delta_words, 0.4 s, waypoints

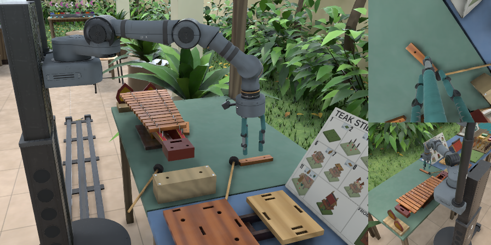R 243 543 1092, 8 100 3, 30 0 -95, 56. Base. Camera 614, 0 38 93, 100 0 0

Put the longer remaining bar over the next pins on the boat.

R right 1 down 50 near 1 tipaway 0 B500500500
